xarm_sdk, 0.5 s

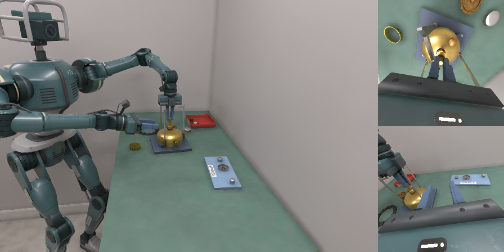R 561 98 202, 58 79 -21, 81 -59 0, 40. L 502 315 150, 0 0 -100, 67 74 0, 10. Base. Camera 1127 -662 590, -43 82 -38, 88 48 4
right.set_servo_cartesian([561.0, 97.7, 202.2, -180.0, -78.1, 53.8])
right.set_gripper_position(307)
left.set_servo_cartesian([501.9, 314.6, 150.3, 180.0, 0.1, 137.9])
left.set_gripper_position(80)
base.move(0.0, 0.0, 0.0)

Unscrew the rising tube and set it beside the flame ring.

right.set_servo_cartesian([561.0, 97.4, 202.2, -180.0, -78.2, 53.7])
left.set_servo_cartesian([502.2, 313.3, 150.3, 180.0, 0.1, 106.2])
left.set_gripper_position(196)
